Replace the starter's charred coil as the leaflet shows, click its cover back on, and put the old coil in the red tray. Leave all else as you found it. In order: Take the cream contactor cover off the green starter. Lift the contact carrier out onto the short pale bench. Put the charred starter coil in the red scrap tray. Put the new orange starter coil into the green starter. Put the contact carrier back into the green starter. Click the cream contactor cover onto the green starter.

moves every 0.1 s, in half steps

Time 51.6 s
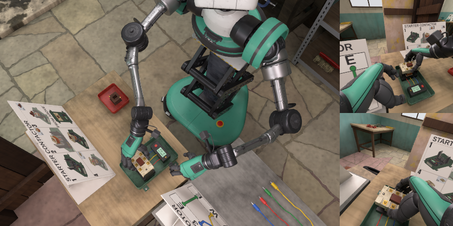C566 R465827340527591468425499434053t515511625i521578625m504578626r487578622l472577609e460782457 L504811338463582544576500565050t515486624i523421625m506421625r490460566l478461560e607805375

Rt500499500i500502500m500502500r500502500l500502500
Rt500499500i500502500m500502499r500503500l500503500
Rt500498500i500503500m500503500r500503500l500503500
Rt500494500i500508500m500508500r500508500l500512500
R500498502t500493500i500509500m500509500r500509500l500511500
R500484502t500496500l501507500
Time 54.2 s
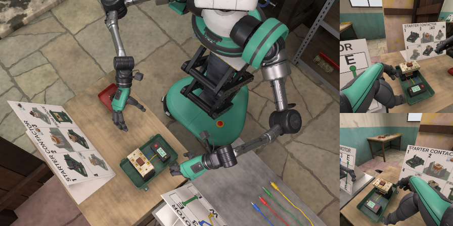C566 R459803377544582463435500424090t515494625i521599625m504599625r487600622l472600605e436779497 L504811338463582544576500565050t515486624i523421625m506421625r490460566l478461560e607805375

hold
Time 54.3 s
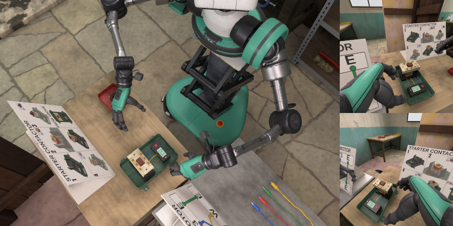C566 R459803377544582463435500424090t515494625i521599625m504599625r487600622l472600605e436779497 L504811338463582544576500565050t515486624i523421625m506421625r490460566l478461560e607805375

done
